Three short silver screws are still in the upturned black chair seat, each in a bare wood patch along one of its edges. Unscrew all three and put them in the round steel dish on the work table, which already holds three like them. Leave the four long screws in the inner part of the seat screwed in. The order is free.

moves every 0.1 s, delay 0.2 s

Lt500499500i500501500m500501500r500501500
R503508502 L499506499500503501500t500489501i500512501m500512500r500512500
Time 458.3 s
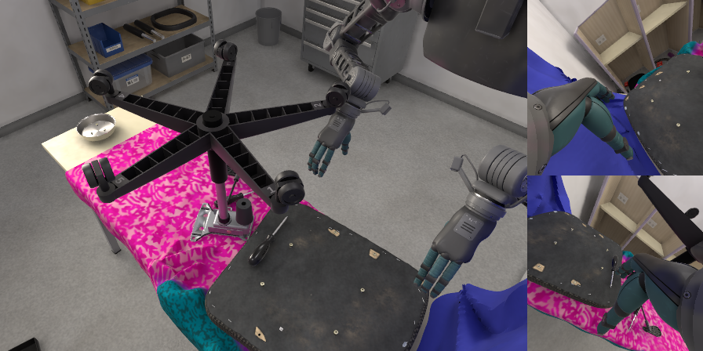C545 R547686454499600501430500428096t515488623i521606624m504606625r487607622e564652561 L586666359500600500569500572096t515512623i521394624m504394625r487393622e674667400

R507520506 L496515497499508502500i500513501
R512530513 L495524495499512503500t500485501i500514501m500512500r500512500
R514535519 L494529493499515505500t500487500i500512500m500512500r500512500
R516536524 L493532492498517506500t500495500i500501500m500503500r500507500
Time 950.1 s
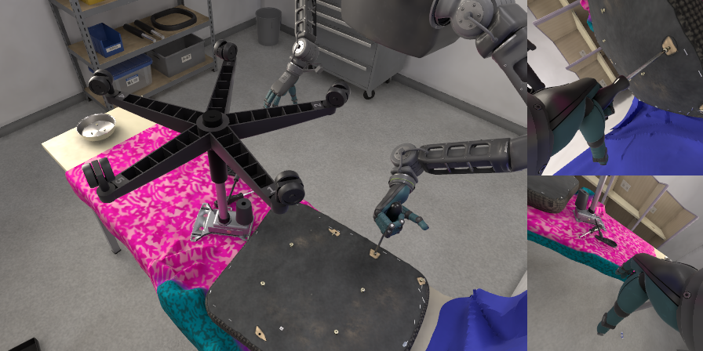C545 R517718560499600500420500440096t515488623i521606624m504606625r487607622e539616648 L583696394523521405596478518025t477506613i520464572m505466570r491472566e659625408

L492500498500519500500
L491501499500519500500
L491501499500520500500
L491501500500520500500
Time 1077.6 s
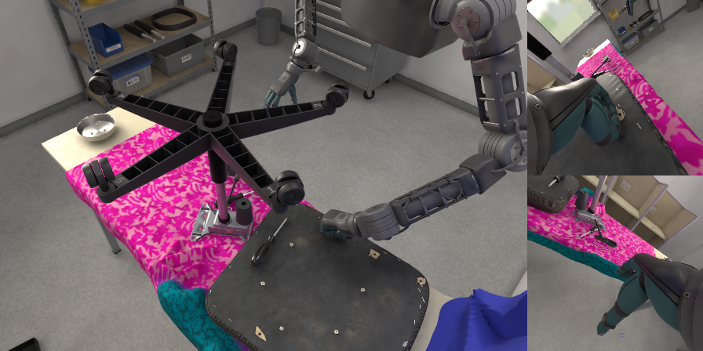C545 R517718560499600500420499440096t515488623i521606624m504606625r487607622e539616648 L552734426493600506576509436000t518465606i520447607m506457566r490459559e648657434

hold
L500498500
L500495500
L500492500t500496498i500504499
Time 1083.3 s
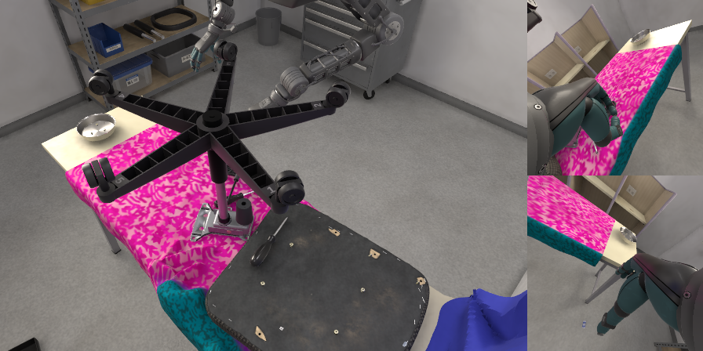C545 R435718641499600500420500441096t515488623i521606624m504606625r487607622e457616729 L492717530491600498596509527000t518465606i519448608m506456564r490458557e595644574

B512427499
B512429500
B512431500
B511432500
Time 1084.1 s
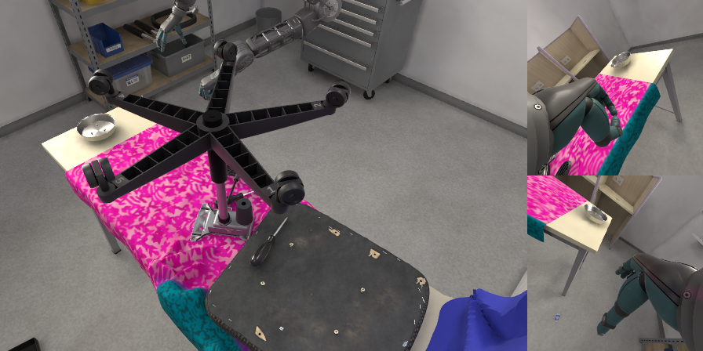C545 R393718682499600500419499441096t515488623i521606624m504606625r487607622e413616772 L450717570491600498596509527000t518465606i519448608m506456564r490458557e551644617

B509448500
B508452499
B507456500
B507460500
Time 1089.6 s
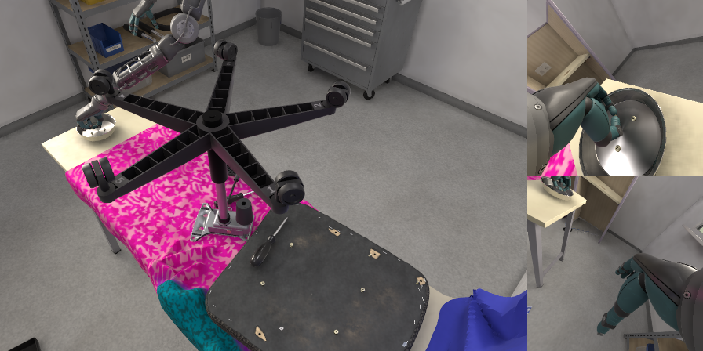C545 R352718722499600500419500441096t515488623i521606624m504606625r487607622e375616810 L328749563492600498596509527000t518465606i519448608m506456564r490458557e427659600

L499504500
L500505500
L500505500
L501505500
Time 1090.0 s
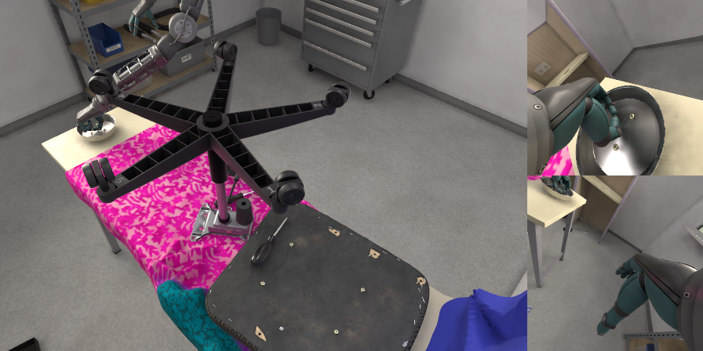C545 R352718722499600500419500441096t515488623i521606624m504606625r487607622e375616810 L328750563492600498596509527000t516466607i519448608m506456564r490458557e425659600

L501500501
hold
hold
Lt502496498
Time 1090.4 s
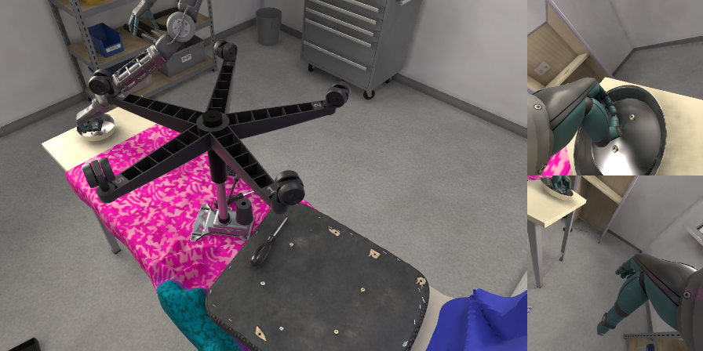C545 R352718722499600500419499441096t515488623i521606624m504606625r487607622e375616810 L327751563491600498596509527000t516466607i519448608m506456564r490458557e425658600

hold
hold
L501500500t500498499i500503498
Lt499500500i500501500
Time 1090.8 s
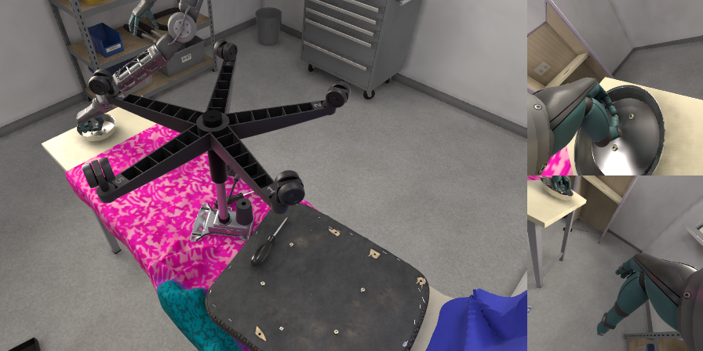C545 R352718722499600500419499441096t515488623i521606624m504606625r487607622e375616810 L327751563492600498596509527000t517466607i519448608m506456564r490458557e425659600

Lt499502500i500498500
Lt499505500i499495500
L500500500t500508500i499488500m500500502r500501502
Lt501505501m500499504r500501505
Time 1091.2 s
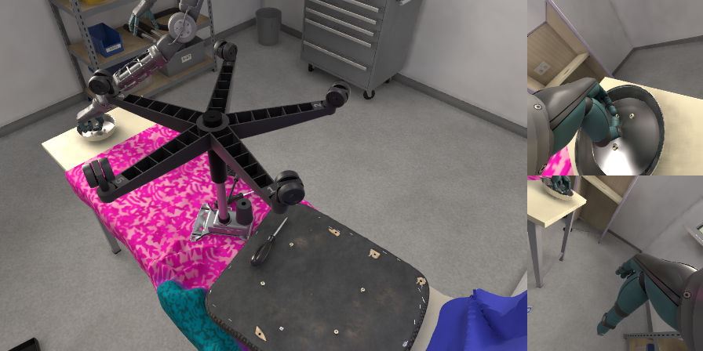C545 R352718722499600500419500441096t515488623i521606624m504606625r487607622e375616810 L328751563492600498596509527000t517466607i519448608m506456564r490458557e425659600

Lt501499500i499494500m500500506r500501505
Lm500500506r500501506
Lm500501505
Lm500501504
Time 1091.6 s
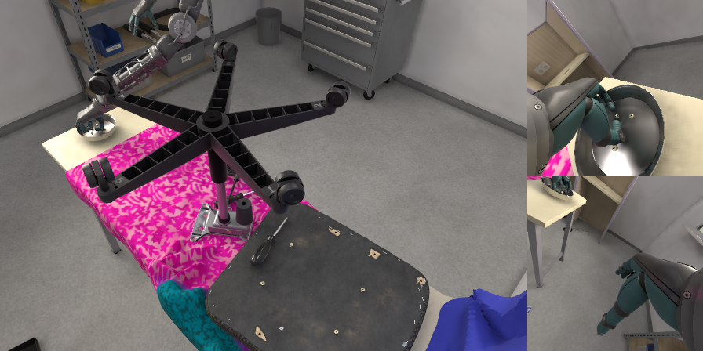C545 R352718722499600500419499441096t515488623i521606624m504606625r487607622e375616810 L328751563492600498596509527011t517472607i518437608m506455568r490459561e425659600

L500497500t501502500i500498500r500500501
L500484501m500500502r500500501
L502470503t500502500
L510461508
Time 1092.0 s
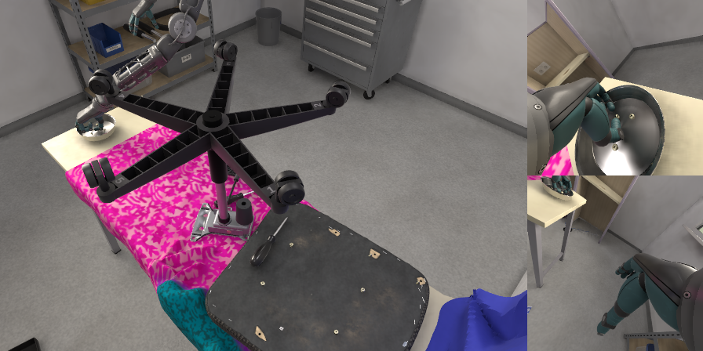C545 R352718722499600500419500441096t515488623i521606624m504606625r487607622e375616810 L328750563492600498596509527008t517469607i518436608m506457573r490460565e426659600

L522459515
L533467522
L540476527
L544482529
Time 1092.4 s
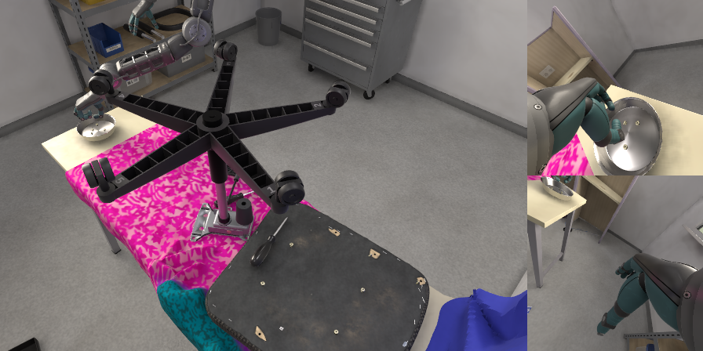C545 R352718722499600500419500441096t515488623i521606624m504606625r487607622e375616810 L332735566492600497596509528011t517471607i518435608m506456574r490460566e440664602

L545485529
L546488528
L547491528
L548494528e549493520
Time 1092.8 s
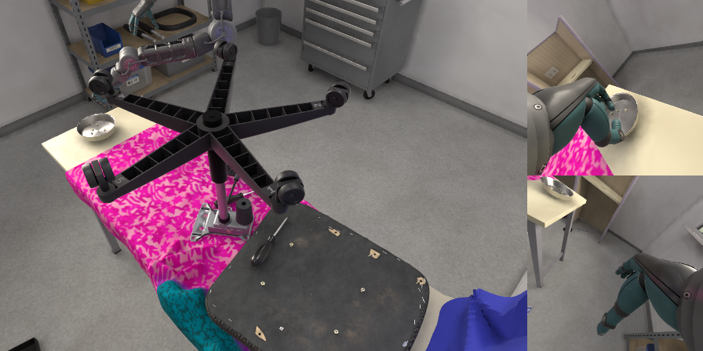C545 R352718722499600500419500441096t515488623i521606624m504606625r487607622e375616810 L350726577491600497596509528011t517471607i518435608m506456574r490460566e463667608

L548495527e548489520
L548495526e547485519
L548495526e547481519
L548496527e546477520
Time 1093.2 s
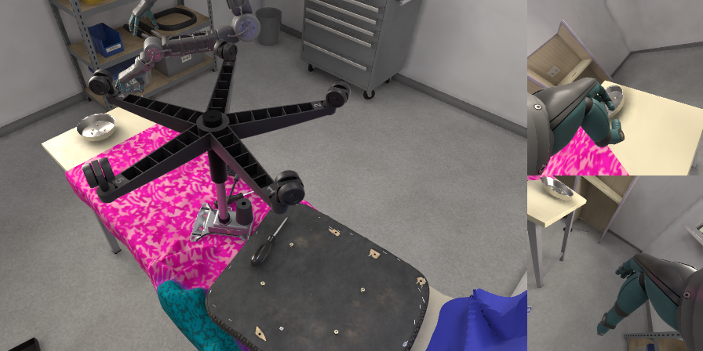C545 R352718722499600500419500441096t515488623i521606624m504606625r487607622e375616810 L371722589491600497595509528011t517471607i518435608m506456574r490460566e485664616

L548496527e544473522
L548495526e542469523
L547495525e539466522
L538496521e531470518
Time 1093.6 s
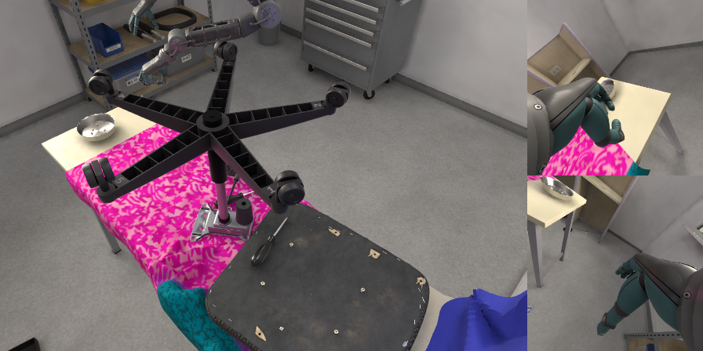C545 R352718722499600500419500441096t515488623i521606624m504606625r487607622e375616810 L391719601491600497596509528011t517471607i518435608m506456574r490460566e504655625

L527498515e521478513
L513499508e510488507
Le503496502
L500500500
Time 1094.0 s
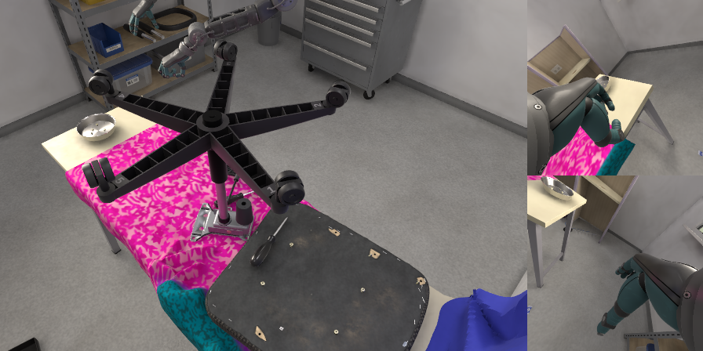C545 R352719722499600500419500441096t515488623i521606624m504606625r487607622e375616810 L408717610491600497596509528011t517471607i518435608m506456574r490460566e518642633

hold
hold
hold
B500501500
B499505500
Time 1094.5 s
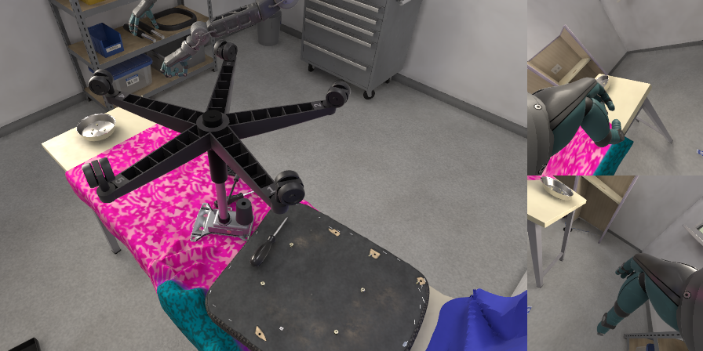C545 R352718722499600500419500441096t515488623i521606624m504606625r487607622e375616810 L409717610492600497596509528011t517471607i518435608m506456574r490460566e519641634

B498510500
B497515500
B496521500
B496526500
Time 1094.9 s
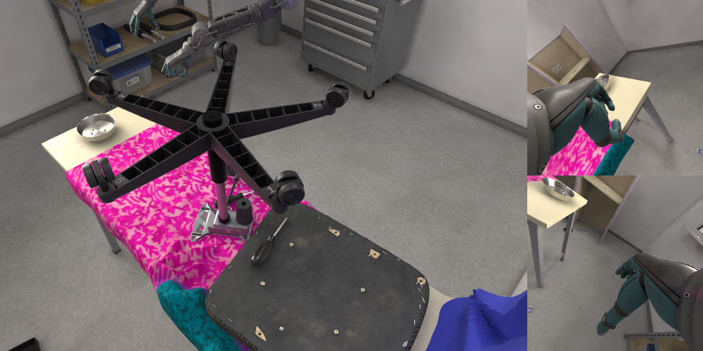C545 R354718720499600500419500441096t515488623i521606624m504606625r487607622e376616808 L411717609492600497596509528011t517471607i518435608m506456574r490460566e520641633

B495531500
B494536501
B493540501
B492544500
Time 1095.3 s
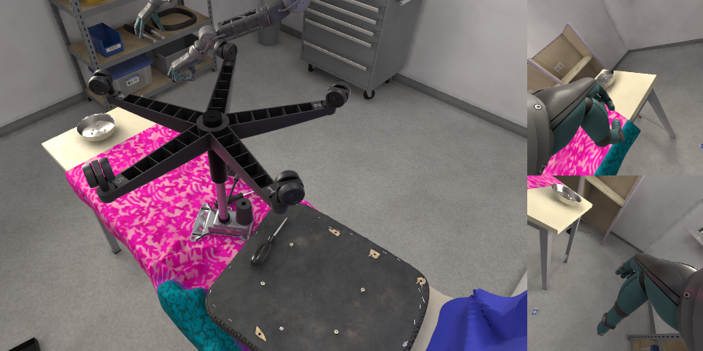C545 R362718712499600500419499441096t515488623i521606624m504606625r487607622e384616801 L419717600492600497596509528011t517471607i518435608m506456574r490460566e528641625

B492549500
B491553501
B490556501
B490560500
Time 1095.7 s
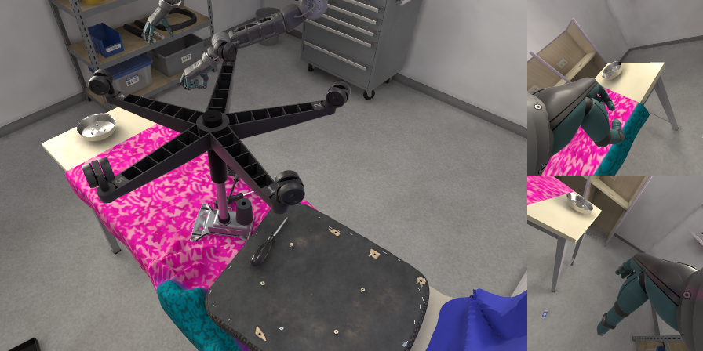C545 R377718698499600500419500441096t515488623i521606624m504606625r487607622e397616787 L434717586492600497596509528011t517471607i518435608m506456574r490460566e542641612

B490563500
B489565501
B488568501
B488570501
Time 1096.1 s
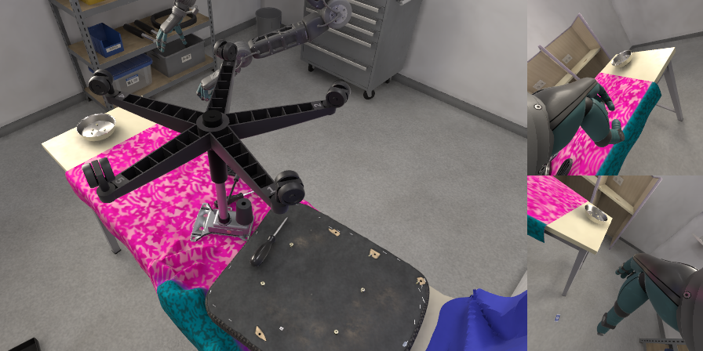C545 R396718679499600500419499441096t515488623i521606624m504606625r487607622e416616769 L453717567492600497595509528011t517471607i518435608m506456574r490460566e560641594

B488572500
B488573500
B488574501
B488574501
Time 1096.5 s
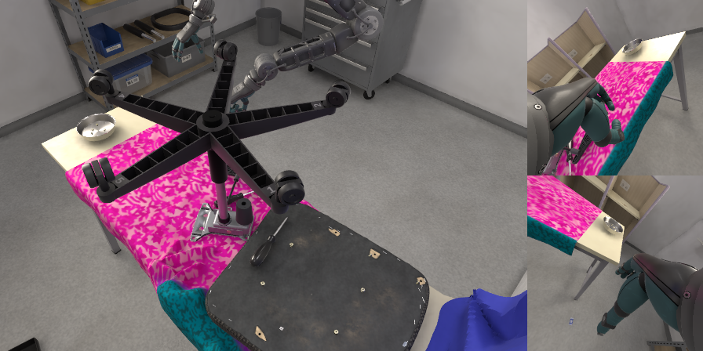C545 R418718657499600500420500441096t515488623i521606624m504606625r487607622e437616748 L475717546492600497595509529011t517471607i518435608m506456574r490460566e582641573

B488574501
B488574501
B488574501
B488573500
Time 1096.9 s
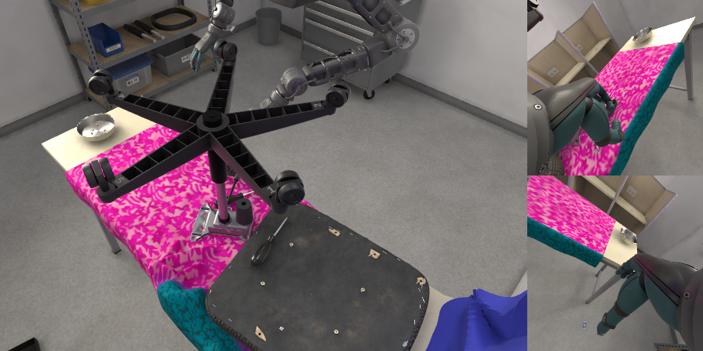C545 R438718637499600500420500440096t515488623i521606624m504606625r487607622e460616725 L495717526492600497595509529011t517471607i518435608m506456574r490460566e605641551

B488571500
B488570501
B489568501
B490565500
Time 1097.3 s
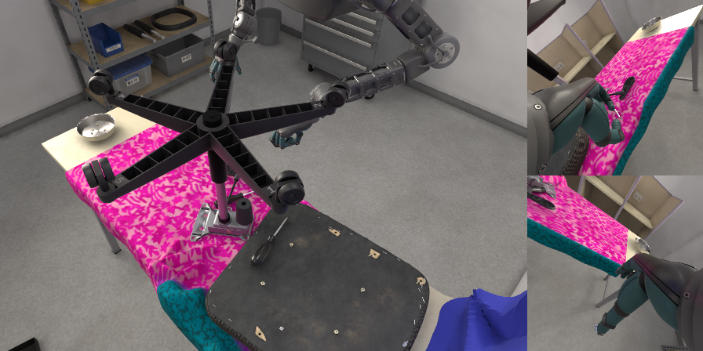C545 R461718615499600500420500440096t515488623i521606624m504606625r487607622e483616703 L519717504492600497595509529011t517471607i518435608m506456574r490460566e628641529

B490562500
B490559501
B491556501
B492552500
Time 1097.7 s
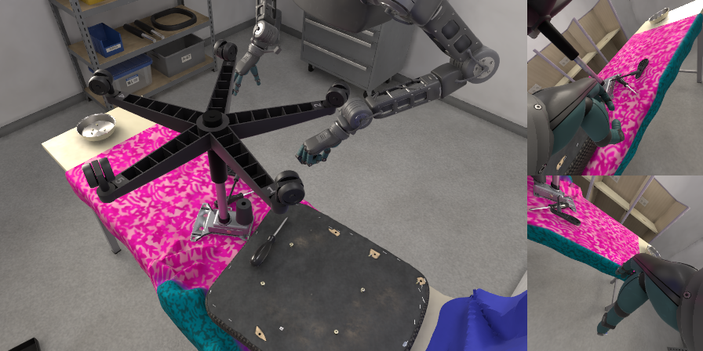C545 R484718593499600500420500440096t515488623i521606624m504606625r487607622e503616683 L542717482492600497595509529011t517471607i518435608m506456574r490460566e649641509

B493548500
B493544501
B493539501
B494534500
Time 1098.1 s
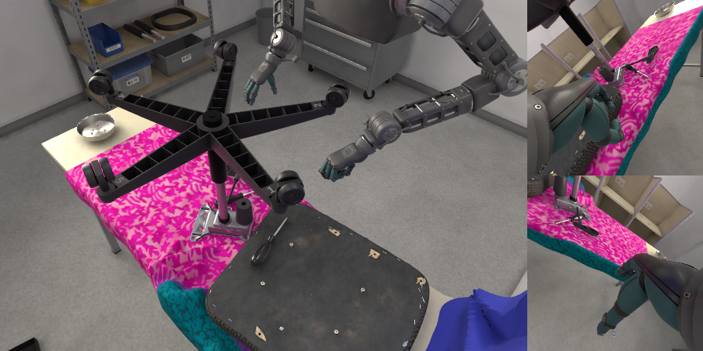C545 R500718577499600500420500440096t515488623i521606624m504606625r487607622e519616667 L557717466492600497595509529011t517471607i518435608m506456574r490460566e665641493

B496530500
B497525500
B497520500
B497514500
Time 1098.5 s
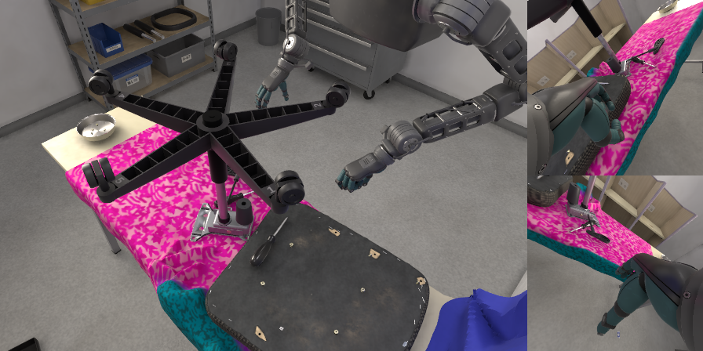C545 R510718567499600500420499440096t515488623i521606624m504606625r487607622e530616656 L568717456492600497595509529011t517471607i518435608m506456574r490460566e677641482

B498509500
hold
hold
hold
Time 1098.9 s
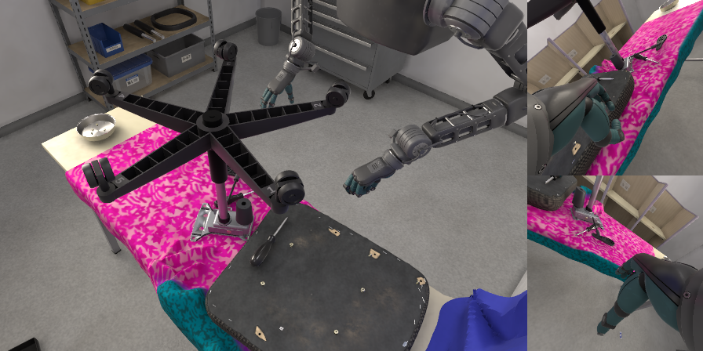C545 R514718563499600500420500440096t515488623i521606624m504606625r487607622e535616651 L572717452492600497595509529011t517471607i518435608m506456574r490460566e681641477

hold
hold
hold
hold
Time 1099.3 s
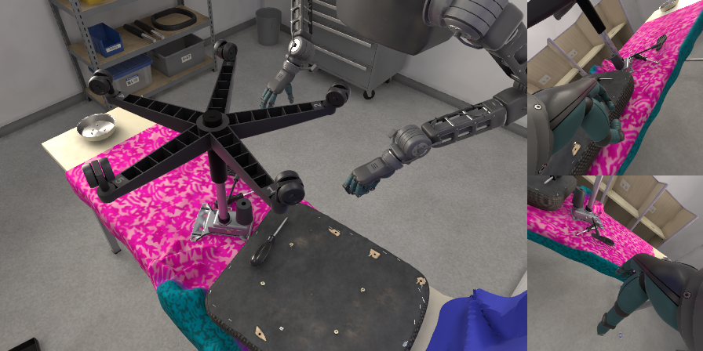C545 R514718563499600500420500440096t515488623i521606624m504606625r487607622e535616651 L572717452492600497595509529011t517471607i518435608m506456574r490460566e681641477

L500501492500495500500
L500502484500489500500
L499503479500485500500
L499504476500483500500
L499504474500482500500
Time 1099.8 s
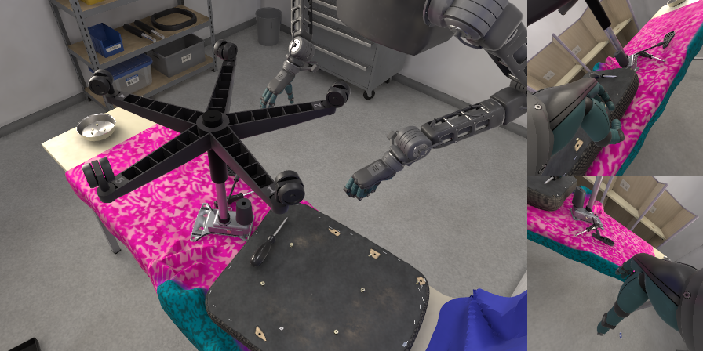C545 R514718563499600500420500440096t515488623i521606624m504606625r487607622e535616651 L572718450492600497594509534011t517471607i518435608m506456574r490460566e680642481

L499504473500481500500e480514523
L499504473500481500500e481514515
L500504473500482500500e481514510
L500504473500482500500e481514507
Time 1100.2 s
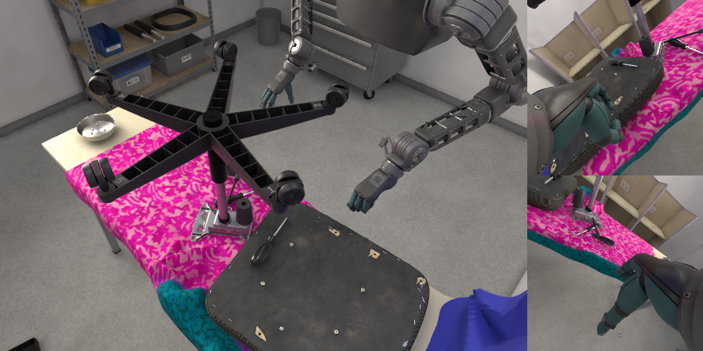C545 R514718563499600500420499440096t515488623i521606624m504606625r487607622e535616651 L572720438493600495580509560011t517471607i518435608m506456574r490460566e672648492

L500504474500481500500e480514504
L500505474500481500500e480513502
L501507475499482500500e480513499
L502509475499482499500e481513497
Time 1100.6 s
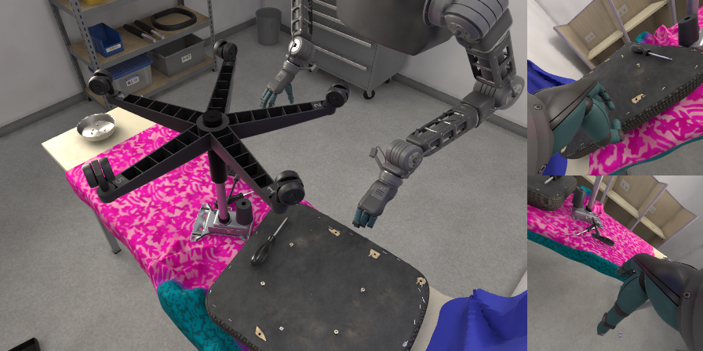C545 R514718563499600500420499440096t515488623i521606624m504606625r487607622e535616651 L572721427495600494560508579011t517471607i518435608m506456574r490460566e664654495

L503510476500482499500e481512495
L503509481500485500500e485509495
L502507487500490500500e490507496
L502503493500495500500e494504498
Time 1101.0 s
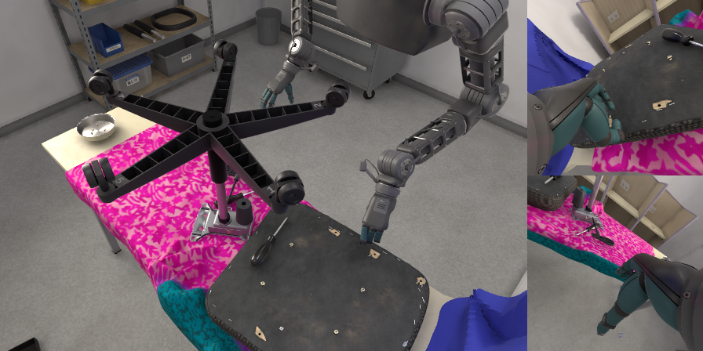C545 R514718563499600500420499440096t515488623i521606624m504606625r487607622e535616651 L574725416497600492537509593011t517471607i518435608m506456574r490460566e656660493

Le498501499
L500500500
hold
hold
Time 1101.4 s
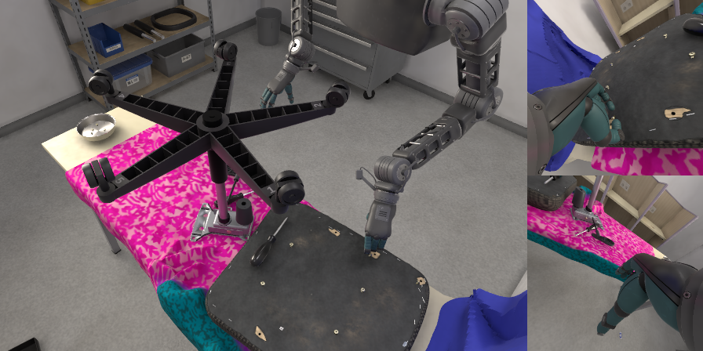C545 R514718563499600500420499440096t515488623i521606624m504606625r487607622e535616651 L574727412497600492528509596011t517471607i518435608m506456574r490460566e653661492

hold
L506512489e507500481
L510522479e513500465
L509516481e509499472
L503505493e503499489
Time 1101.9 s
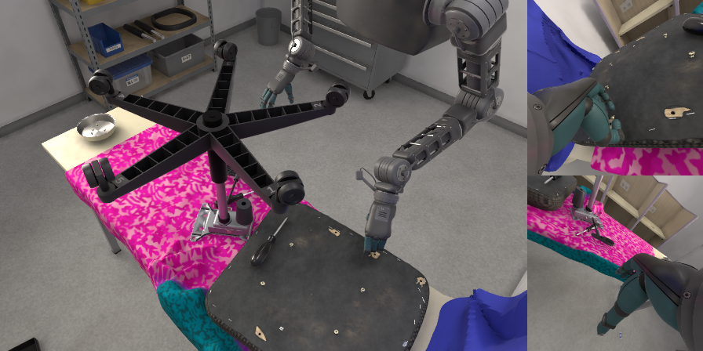C545 R514718563499600500420500440096t515488623i521606624m504606625r487607622e535616651 L574727412497600492528509596011t517471607i518435608m506456574r490460566e655661489

Le500500498
hold
hold
L500501500
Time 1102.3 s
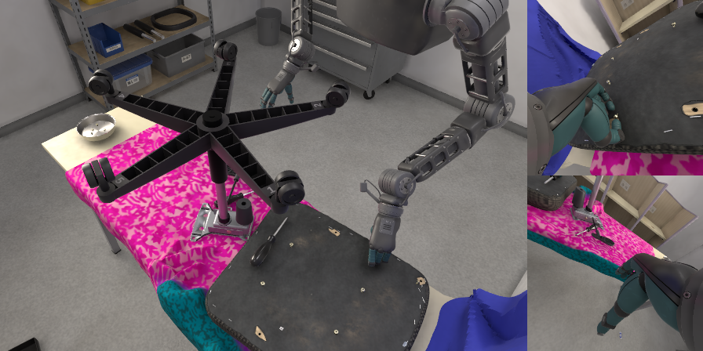C545 R514718563499600500420500440096t515488623i521606624m504606625r487607622e535616651 L577733406497600492528509596011t517471606i518435608m506456574r490460566e657661482

hold
L500501500
L500502500
L500501500
Lt501501500
hold
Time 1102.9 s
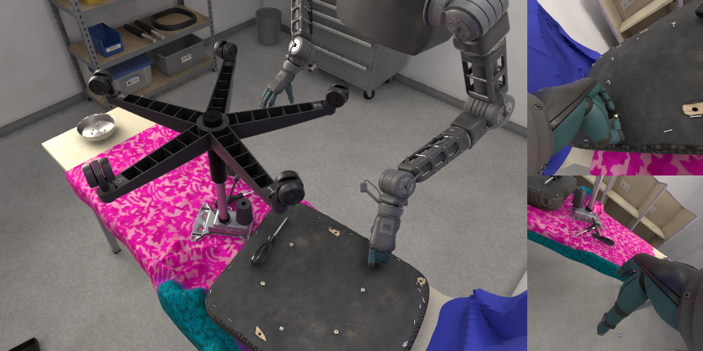C545 R514718563499600500420500440096t515488623i521606624m504606625r487607622e535616651 L577733406497600492528509596011t517471606i518435608m506456574r490460566e657661482

hold
Lt500496501i500506500
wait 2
Lt500497500i501506499
Li501506500
Lt501502500
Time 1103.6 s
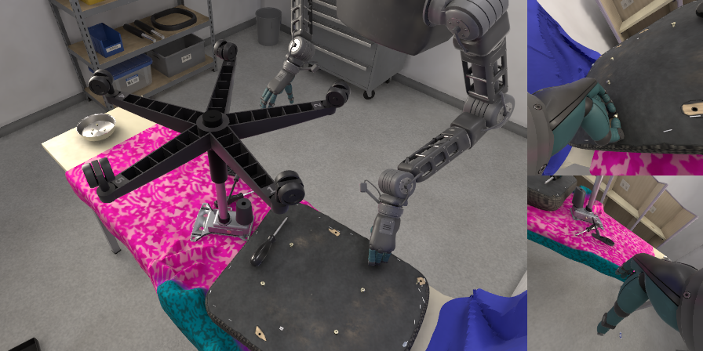C545 R514718563499600500420500440096t515488623i521606624m504606625r487607622e535616651 L577733406497600492528509596006t517469606i518439608m506456574r490460566e657661482

Lt500504500i500505500
Lt501500500i500501499
Lt500496499i500503498m500500498r500500498
L500501500i501502498m500500497r500500497
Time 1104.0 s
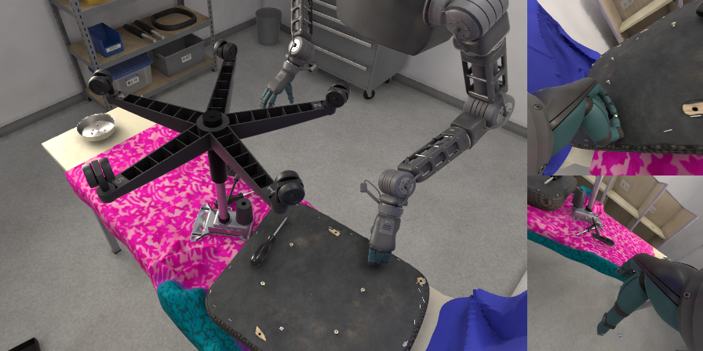C545 R514718563499600500420499440096t515488623i521606624m504606625r487607622e535616651 L577733406497600492528509596002t518468606i519446608m506456574r490460566e657661482

L500501500t500496499i500503499m500500497
Lt500497499i500503499m500500497r500500497
L500501500m500500497r500500497
Lt500497499m500500497
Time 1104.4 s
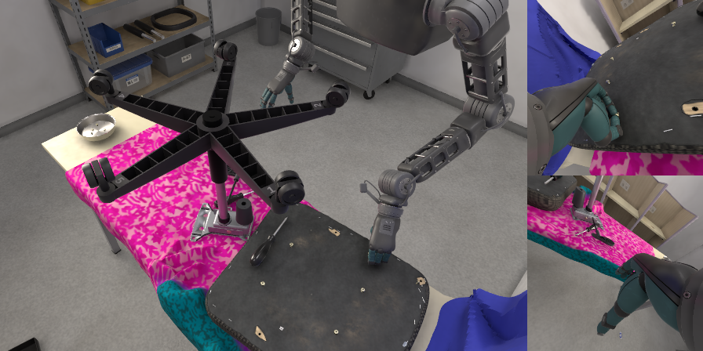C545 R514718563499600500420500440096t515488623i521606624m504606625r487607622e535616651 L577734406497600492528509596000t518465605i519448607m506456572r490460563e657661482

Lt500497499i500503499m500500497r500500497
L500501500m500500497
Lm500500497r500499498
Lt500496499
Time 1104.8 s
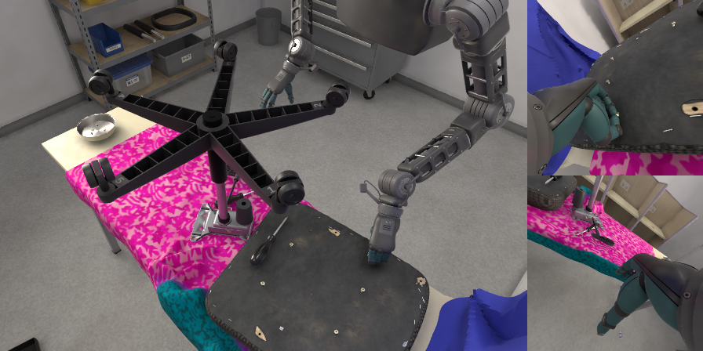C545 R514718563499600500420500440096t515488623i521606624m504606625r487607622e535616651 L577734406497600492528509596000t517464605i519449606m507456568r490460560e657661482

Lm500499498r500499499
hold
hold
Lt501497500i501502500r500499499
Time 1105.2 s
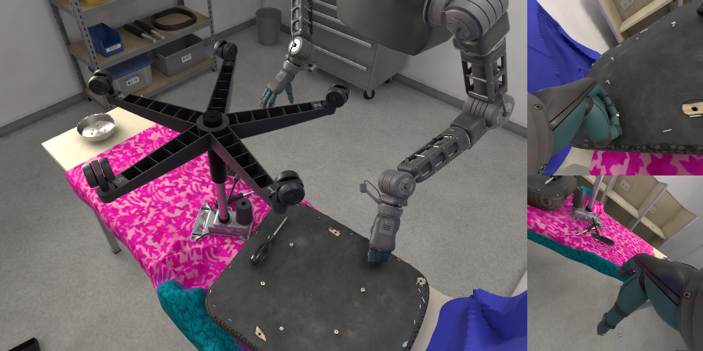C545 R514718563499600500420500440096t515488623i521606624m504606625r487607622e535616651 L577734406497600492528509596000t517463605i520450606m507456565r490459558e657661482

L500500500
hold
Lt501497499i500502498
hold
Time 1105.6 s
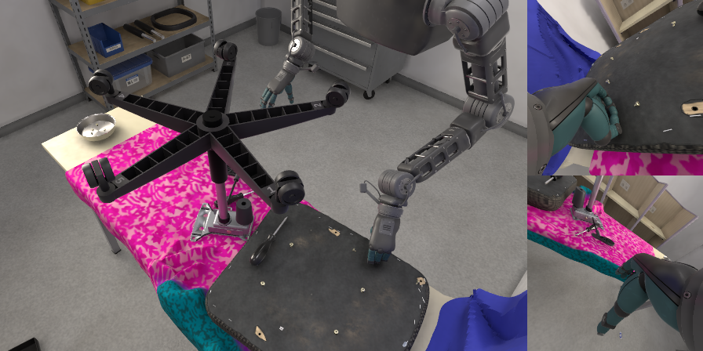C545 R514718563499600500420500440096t515488623i521606624m504606625r487607622e535616651 L577734406497600492528509596000t517462605i520450607m507455564r490458557e657661482

hold
Li500502499
Lt500499500i500501500m500501501r500500501
L500498500m500501502r500501502
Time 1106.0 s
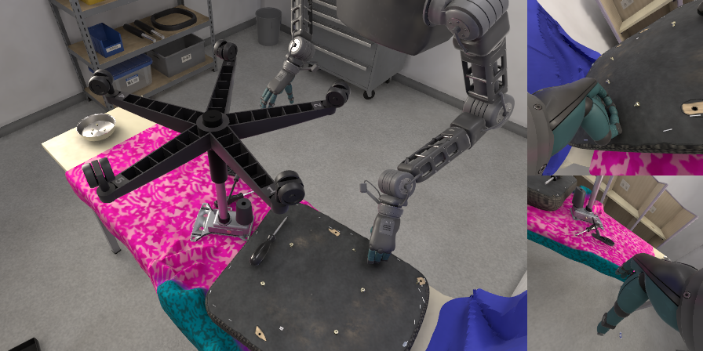C545 R514718563499600500420500440096t515488623i521606624m504606625r487607622e535616651 L577734406497600492528509596000t518461605i520450607m507455564r490458557e657661482

L500495500m500501503
L500493500r500501502
L500491500
L500490500m500500501r500500501
L500489500
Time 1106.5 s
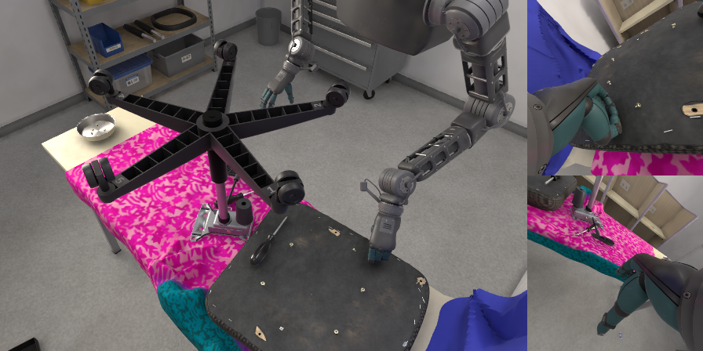C545 R514718563499600500420500440096t515488623i521606624m504606625r487607622e535616651 L577732406497600492528509596000t517462606i520450607m507456567r490459559e657661482

L500492500
hold
hold
L495500503500504500500
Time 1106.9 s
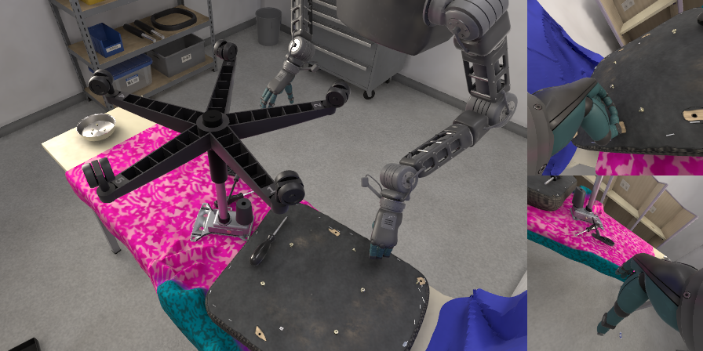C545 R514718563499600500420500440096t515488623i521606624m504606625r487607622e535616651 L577728406497600492528509596000t517462606i520450607m507456568r490459560e659660483

L490500507500508500500t501500500i500499500m500500501r500500501
L487500509500511500500t501505502i499492501m500500504r500501503
L485501511500512500500t500508501i498487501m499500506r500501505
L484501511500513500500t500509501i498487500r500501505
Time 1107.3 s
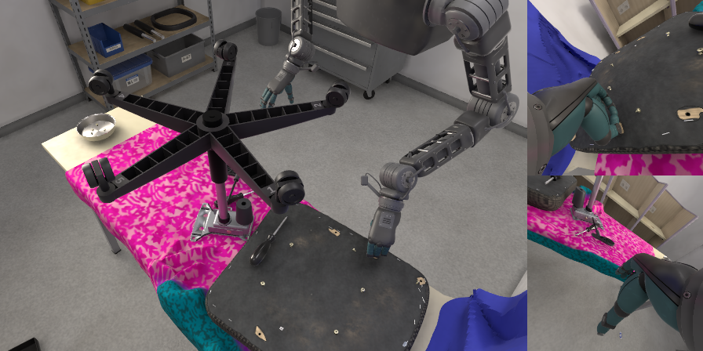C545 R514718563499600500420500440096t515488623i521606624m504606625r487607622e535616651 L575728408497600492533509594000t517462606i520450607m507456568r490459560e659660481

L485501512500512500500m500500502
L488500509500510500500t500503500m500500501
L491500507500508500500t500501499
L495500503
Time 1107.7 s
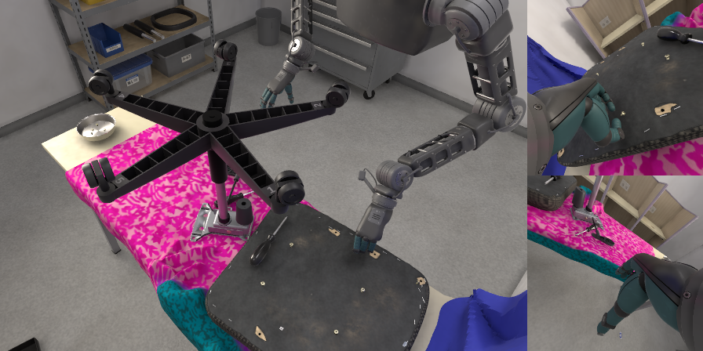C545 R514718563499600500420499440096t515488623i521606624m504606625r487607622e535616651 L568728413496600492550509586009t518470607i518436608m506457574r490460566e661659476

hold
hold
hold
hold
hold
